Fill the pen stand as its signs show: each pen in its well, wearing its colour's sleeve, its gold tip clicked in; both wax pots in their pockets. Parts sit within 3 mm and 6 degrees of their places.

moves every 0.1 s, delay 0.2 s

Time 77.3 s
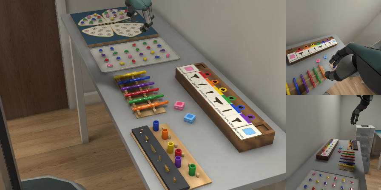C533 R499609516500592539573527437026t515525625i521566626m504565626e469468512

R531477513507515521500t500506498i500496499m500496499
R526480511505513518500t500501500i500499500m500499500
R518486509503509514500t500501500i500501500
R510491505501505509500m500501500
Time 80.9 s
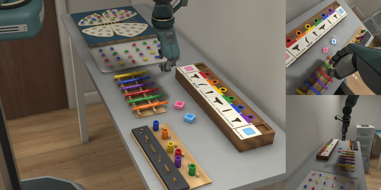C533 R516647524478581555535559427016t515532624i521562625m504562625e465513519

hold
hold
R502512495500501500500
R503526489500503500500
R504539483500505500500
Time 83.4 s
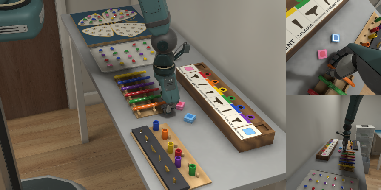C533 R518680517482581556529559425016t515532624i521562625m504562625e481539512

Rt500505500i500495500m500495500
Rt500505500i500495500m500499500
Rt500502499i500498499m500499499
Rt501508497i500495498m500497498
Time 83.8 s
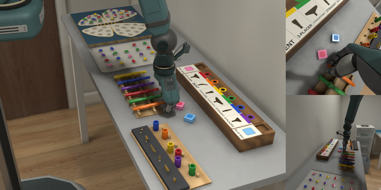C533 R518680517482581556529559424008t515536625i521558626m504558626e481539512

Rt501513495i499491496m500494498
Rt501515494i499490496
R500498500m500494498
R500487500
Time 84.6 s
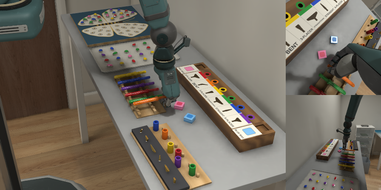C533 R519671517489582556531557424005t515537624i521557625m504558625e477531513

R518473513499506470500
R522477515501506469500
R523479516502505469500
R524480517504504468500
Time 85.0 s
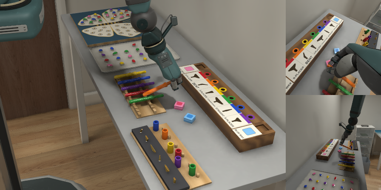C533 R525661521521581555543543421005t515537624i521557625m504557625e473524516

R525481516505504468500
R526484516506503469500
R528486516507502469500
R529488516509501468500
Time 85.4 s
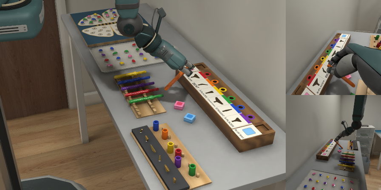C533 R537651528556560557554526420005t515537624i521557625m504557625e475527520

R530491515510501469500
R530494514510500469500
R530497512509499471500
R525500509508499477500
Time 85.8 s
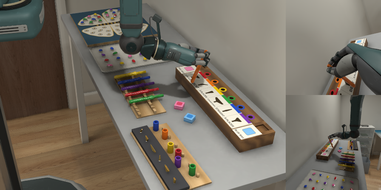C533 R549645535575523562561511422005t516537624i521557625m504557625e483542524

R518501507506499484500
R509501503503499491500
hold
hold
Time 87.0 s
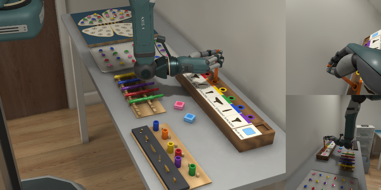C533 R559649539577493564564499423005t515537624i521557625m504557625e488568527

R500519500
R499512499
hold
hold
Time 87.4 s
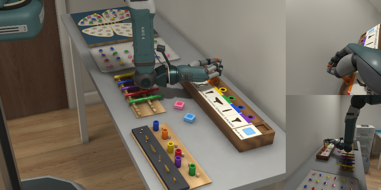C533 R559657539577493564564499423005t515537624i521557625m504557625e488576527

hold
Rt500507498i500495498m500497498
Rt500501500i500499500m500499500
Rt500498500i500502500m500502500
Rt500497500i500504500m500504500
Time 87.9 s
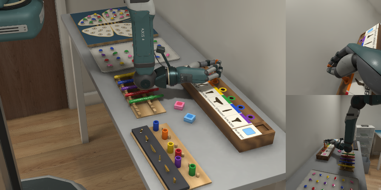C533 R559657539577493564564499423005t515537624i521557625m504557625e488576527

hold
hold
Rt500498500i500502500m500502500
Rm500501500
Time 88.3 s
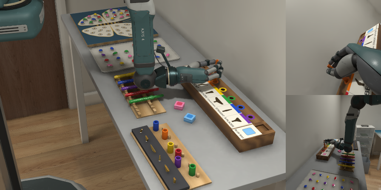C533 R559657539577493564564499423012t515534624i521560625m504561625e488576527

R500494500
R499482500500500501500t500499500
R493481498498500508500
R483490495495501518500
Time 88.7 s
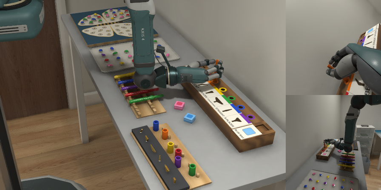C533 R559655539577493564564499423015t515532624i521562625m504562625e488573527

R475501493493501525500
R472506493492500528500
R472508493492499530500
R473508492492498530500
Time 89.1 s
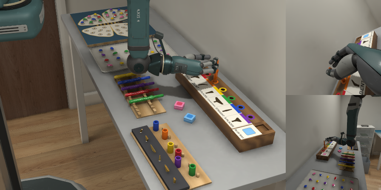C533 R553653536577514563562508422016t515532624i521562625m504562625e487558526

R473509492493498530500
R473509492494497530500
R474509492494497531500
R475509491495496531500
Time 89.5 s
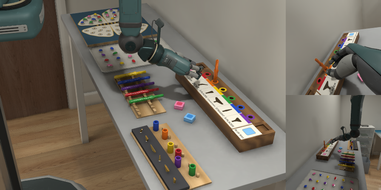C533 R541658533562550560557524421016t515532624i521562625m504562625e482539523

R475510491496495531500
R475511491497495531500
R476511491498495531500
R477512490499495530500
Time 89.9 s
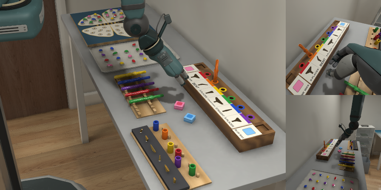C533 R527663529526577558545543422016t515532624i521562625m504562625e475526521

R480510491500495526500
R484508493501496520500
R490505496501498512500
hold
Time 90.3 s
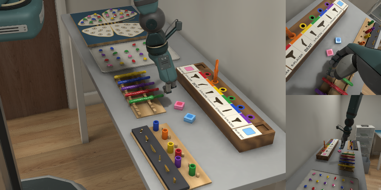C533 R518668526494582557532556423016t515532624i521562625m504562625e475527519

hold
hold
R500508500500500500500
R500516500
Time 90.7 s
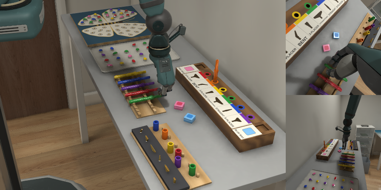C533 R515669525485581557527559424016t515532624i521562625m504562625e476529518

R500521501
R500521502500499500500
R498518504
R498514506500498500500
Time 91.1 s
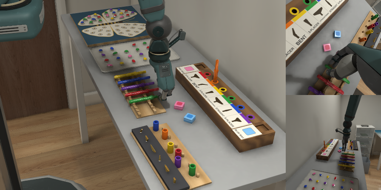C533 R515675525484581557527559424016t515532624i521562625m504562625e479535518

hold
R499502502
R500500500
hold
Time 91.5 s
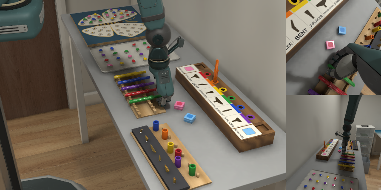C533 R514680527483581557528559425016t515532624i521562625m504562625e481538519

Rt500504500i500496500m500496500
hold
Ri500496500m500495500
Rt500503500i500496500m500495500
Rt500503500i500495500m500501500
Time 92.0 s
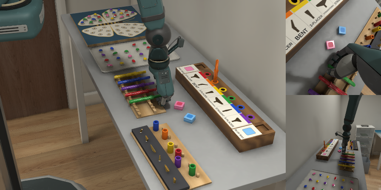C533 R514680527483581557528559424010t515534624i521559625m504559625e481538519

Rt501502499i500499499m500499499
Rt501508497i499496498m500497498
Rt502514495i499493497m500495498
R500498500t501514495i499491497m500495498
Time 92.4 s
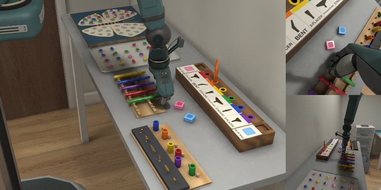C533 R514680527483581557528559424008t515535624i521557626m504558625e481538519

R500487500m500495498
R502474499500501497500
R511466496500504488500
R521465494499507479500
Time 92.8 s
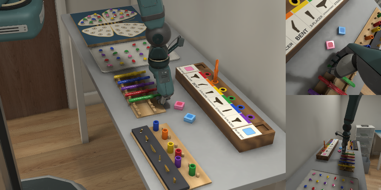C533 R514677527483581557529559424005t515537623i520557625m504557625e479533519

R527468492500508473500
R529473492500509471500
R530476492501509470500
R531478492502508470500
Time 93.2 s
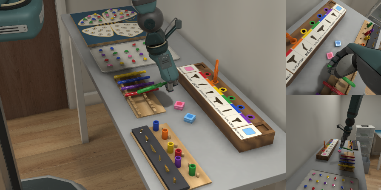C533 R522664524509582557536550422005t515537623i520557625m504557625e474525518

R532479491502508469500
R531481491503507469500
R532482491503507468500
R533484491504506468500
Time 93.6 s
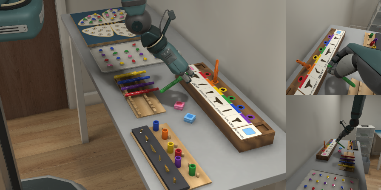C533 R537654521548568555545535418005t515537623i520557625m504557625e474525517

R534488491504505469500
R535490491505504469500
R536494490505503469500
R535498490504502470500
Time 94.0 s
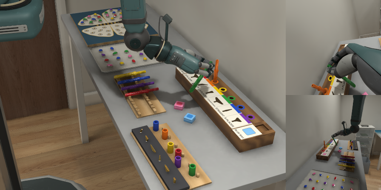C533 R552646518576537553550518415005t515537623i520557625m504557625e481538515

R528502491503501476500
R520504493503501483500
R510504495502500491500
R503502497
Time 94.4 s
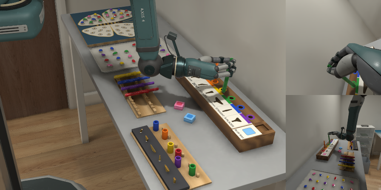C533 R566643515586500552552503414005t515537623i520557625m504557625e487559514

R500500498500500499500
R500500499
hold
R500501500
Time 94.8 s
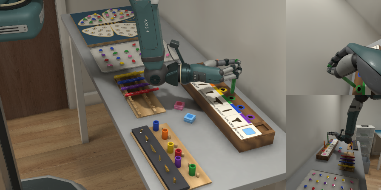C533 R568643514585492551552500414005t515537623i520557625m504557625e488565514

R500505500500500502500t500512496i500491496m501495498
R500510500500500503500
R501513500
R500513500500500501500
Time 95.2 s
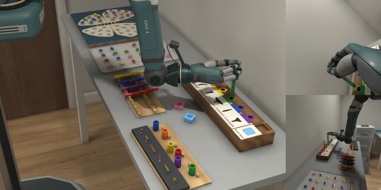C533 R568644514585493551552500414005t515537623i521556625m504557625e488565514

R500516500
R500519500
R500522500t502511496
R500519500i500496499m500498500
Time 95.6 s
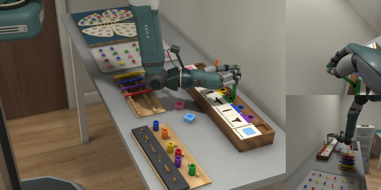C533 R569650514586494551552501414000t515540623i521553623m505556625e488570514

R499511500t501497503i500502503m499499502
Ri500501502m499498502
Rt500499502i500498501
R500500500t500502499i500497499m500499499
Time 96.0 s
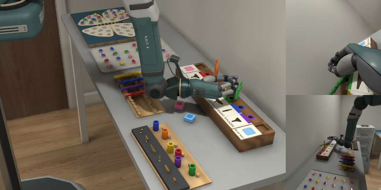C533 R569657514586494551552501414000t515542623i521554625m504552625e488577514

Rt501509497i499493498m500497498
Rt502515495i499490496m501495498
Rt501510497i499493498m500497499
Rt501502499i500497499m500499500
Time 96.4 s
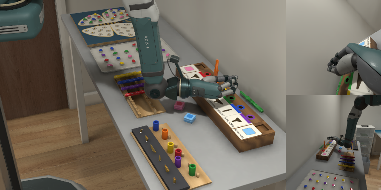C533 R569657514586495551552501414000t515542624i521552625m504550624e488577514

Ri500498499
hold
hold
hold
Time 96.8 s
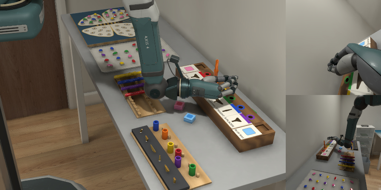C533 R569657514586495551552501414000t515542624i521552625m504550625e488577514

hold
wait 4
R501499500500500506500t500502499
R502497500500500512500t500499500i500501500m500503500
R503494500500500520500t500493500i500507500m500508500
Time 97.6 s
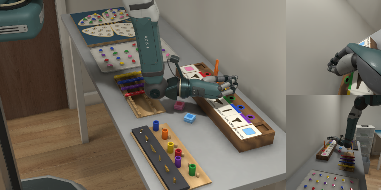C533 R569657514586495551552502414000t515542624i521552625m504550625e488575514

R504494500500500526500t500490500i500510500m500511500
R505493500501499529500t501491501m500510501
R505494500501499530500
R505494500500498531500
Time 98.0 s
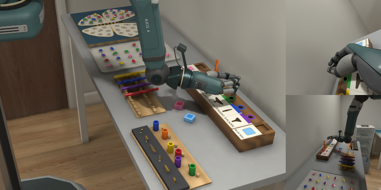C533 R570656514583521552549517415010t515535624i521559625m504558625e486556514

R506494500500498531500
R507494499501498531500
R507495499501498531500
R506496499501497530500
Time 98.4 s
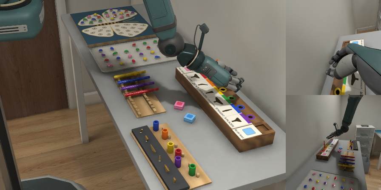C533 R572655514569549553541535416017t515531625i521562625m504562625e483543514

R506496499501497529500
R504497499501498523500
R503498499501499517500
R501500499501499509500
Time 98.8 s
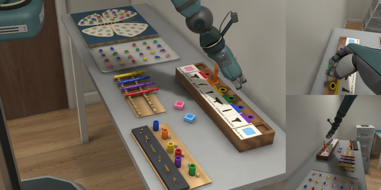C533 R573654514541572556526550417017t515531625i521562625m504562625e481539515

hold
hold
hold
R506500498499497500500t500489500i500512500m500511500
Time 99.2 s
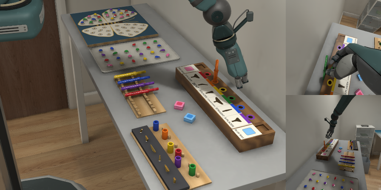C533 R574654514529577557519554418017t515531625i521562625m504562625e483543514

R513500495497493501500t500477500i500522500m500521500
R518505494496489502500t500467500i500532501m500526501
R519510494495486502500t500473500i500523500m500526500
R517517495494484502500i500515499
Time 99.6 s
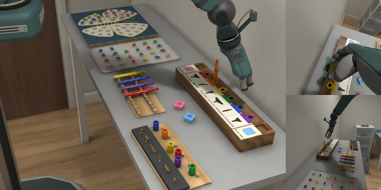C533 R577654512524578557524552418048t515516625i521578626m504578626e483545514

R513521496494484502500t500495499m500509499
R509525498495484502500
R506526499495485501500
R503523500496488501500
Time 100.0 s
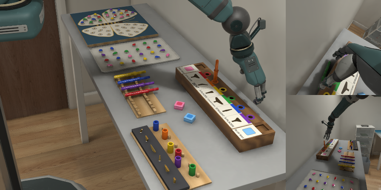C533 R583662511508583554540547422089t515495625i521599626m504599626e487559513

R502518500497491500500
R501509500
R500503500
R500499500500500500500
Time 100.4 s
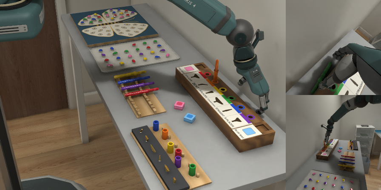C533 R584670510499586551552544427090t515495624i521599626m504599625e488573512

R500500500
hold
R500501500
R500507500
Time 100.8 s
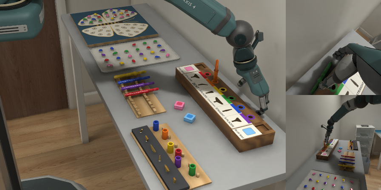C533 R584671510499586551552544427090t515495624i521599626m504599625e488574512

R500513501
R499515502500499501500
R498512504500499502500
R496508506500499502500
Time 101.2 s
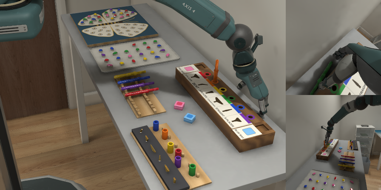C533 R584674510498586551552544427090t515495624i521599626m504599625e488577513

R497502507500499502500
R497500507500498502500
R496500508500499502500
R496500509500499502500
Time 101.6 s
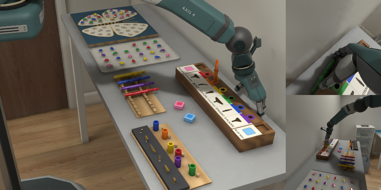C533 R582677513495586551552545428090t515495624i521599626m504599625e488580514

R497499510501500503500
R497499510
R496499510501500502500
R496499511501500502500
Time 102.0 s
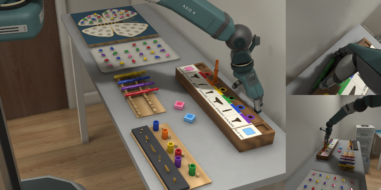C533 R581677517492586551551548429090t515494624i521599626m504599625e488580515

R497499511501500503500
R497500511
R497500510500500502500
R497499506
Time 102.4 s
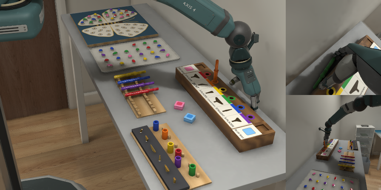C533 R579676521489585552550550429090t515495624i521599626m504599625e488579518

R499500502500500501500
hold
hold
R498499507
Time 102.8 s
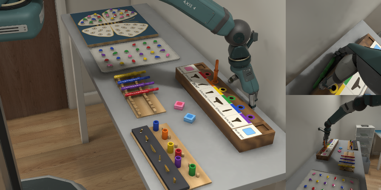C533 R578676523488584552549551429090t515494624i521599626m504599625e488578518

R495499513501501500500
R494499516501501501500
R494500516501501501500
R495500516
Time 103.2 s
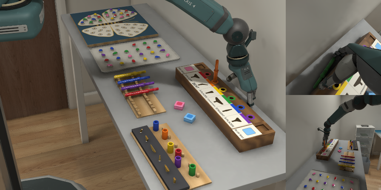C533 R577676526488584553548551429090t515495624i521599626m504599625e488576520

R495500516501500501500
R494500516500499501500
R494500516500498501500
R494500516500497501500
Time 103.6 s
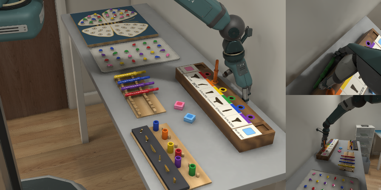C533 R574676534487584553547553429090t515495624i521599626m504599625e488572523

R494500516500496502500
R493500516499494502500
R493499516499492502500
R493499516499490503500
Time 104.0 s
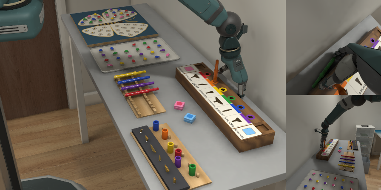C533 R572676540482583552550553432090t515495624i521599626m504599625e488571527

R493500516499488504500
R493500516499488504500
R492500515499488503500
R492499515499489503500
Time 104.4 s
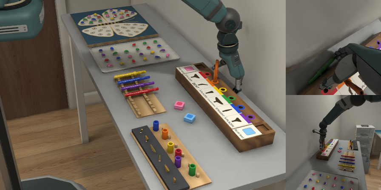C533 R568676546471583547557554439090t515494624i521599626m504599625e488571529

R492500515499490503500
R493500516499492502500
R493500516500494502500
R493499516
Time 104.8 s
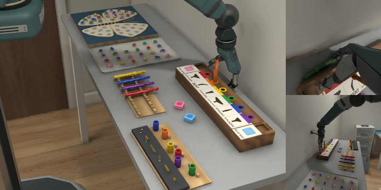C533 R565676552461583541564556447090t515494624i521599626m504599625e488572533

R493500515500501500500
R494500515
R494499516501503499500
R493500516501503499500
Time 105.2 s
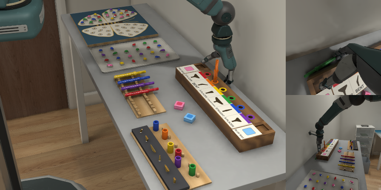C533 R562676558460582540565557449090t515494624i521599626m504599625e487571536

R494500515501504499500
R494500515501504500500
R495500513501504500500
R495500511
